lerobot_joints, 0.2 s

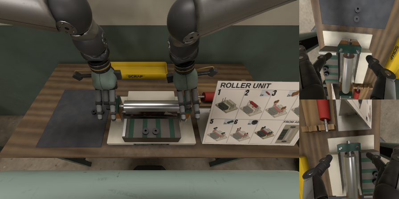R joints 139 15 -125 123 -66 32 5, 417 -143 164, -1 -26 -97, -100 0 1, 89, tips 0 -54 145, 23 103 129, 0 52 147, -23 101 131. L joints 132 34 -116 127 -68 26 0, 417 146 165, 0 1 -100, 100 0 0, 90, tips 0 54 145, 23 -103 129, 0 -53 147, -23 -102 129. Torso joints 712. Base. Head 0 55. Camera 127 1 557, 57 0 -82, 0 -100 0
{"right_j1.pos": 138.5, "right_j2.pos": 15.3, "right_j3.pos": -124.9, "right_j4.pos": 122.9, "right_j5.pos": -65.9, "right_j6.pos": 32.0, "right_j7.pos": 5.3, "right_grip.pos": 70, "right_thumb_x.pos": 0.0, "right_thumb_y.pos": -54.1, "right_thumb_z.pos": 145.3, "right_index_x.pos": 23.0, "right_index_y.pos": 102.8, "right_index_z.pos": 128.8, "right_middle_x.pos": 0.0, "right_middle_y.pos": 52.3, "right_middle_z.pos": 147.0, "right_ring_x.pos": -23.0, "right_ring_y.pos": 100.6, "right_ring_z.pos": 131.0, "left_j1.pos": 131.8, "left_j2.pos": 33.7, "left_j3.pos": -116.4, "left_j4.pos": 127.2, "left_j5.pos": -68.5, "left_j6.pos": 26.0, "left_j7.pos": 0.2, "left_grip.pos": 71, "left_thumb_x.pos": 0.0, "left_thumb_y.pos": 54.4, "left_thumb_z.pos": 145.1, "left_index_x.pos": 23.0, "left_index_y.pos": -102.7, "left_index_z.pos": 129.1, "left_middle_x.pos": 0.0, "left_middle_y.pos": -53.0, "left_middle_z.pos": 147.1, "left_ring_x.pos": -23.0, "left_ring_y.pos": -102.4, "left_ring_z.pos": 128.9, "t1.pos": 711.7, "forward.pos": 0.0, "left.pos": 0.0, "turn_left.pos": 0.0, "pan.pos": 0.0, "tilt.pos": 54.9}

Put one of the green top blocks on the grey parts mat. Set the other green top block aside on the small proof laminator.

{"right_j1.pos": 136.4, "right_j2.pos": 16.3, "right_j3.pos": -126.6, "right_j4.pos": 124.0, "right_j5.pos": -65.2, "right_j6.pos": 28.6, "right_j7.pos": 5.3, "right_grip.pos": 71, "right_thumb_x.pos": 0.0, "right_thumb_y.pos": -54.5, "right_thumb_z.pos": 145.2, "right_index_x.pos": 23.0, "right_index_y.pos": 102.8, "right_index_z.pos": 128.7, "right_middle_x.pos": 0.0, "right_middle_y.pos": 51.9, "right_middle_z.pos": 146.9, "right_ring_x.pos": -23.0, "right_ring_y.pos": 103.5, "right_ring_z.pos": 128.1, "left_j1.pos": 129.0, "left_j2.pos": 33.4, "left_j3.pos": -117.4, "left_j4.pos": 127.6, "left_j5.pos": -67.5, "left_j6.pos": 22.6, "left_j7.pos": 0.6, "left_grip.pos": 72, "left_thumb_x.pos": 0.0, "left_thumb_y.pos": 54.8, "left_thumb_z.pos": 145.1, "left_index_x.pos": 23.0, "left_index_y.pos": -102.1, "left_index_z.pos": 129.2, "left_middle_x.pos": 0.0, "left_middle_y.pos": -53.4, "left_middle_z.pos": 147.0, "left_ring_x.pos": -23.0, "left_ring_y.pos": -102.2, "left_ring_z.pos": 129.1, "t1.pos": 711.7, "forward.pos": 0.0, "left.pos": 0.1, "turn_left.pos": 0.0, "pan.pos": 0.0, "tilt.pos": 55.0}
